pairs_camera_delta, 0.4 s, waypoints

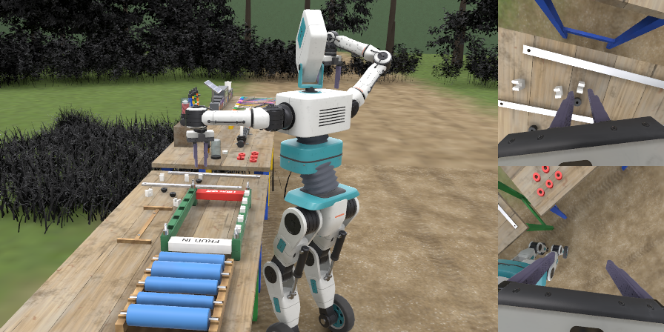R 427 -424 2397, -1 96 29, 77 -18 61, 128. L -237 -9 2192, -1 96 29, 96 -7 27, 34. Base. Camera 721, 1 -96 -29

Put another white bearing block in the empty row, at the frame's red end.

R: position x=+0 y=+0 z=+0 | L: position x=+0 y=+18 z=+8 rotation rx=+0.4 ry=+0.0 rz=+0.0 | base forward=+0 left=+0 turn_left=+0.0
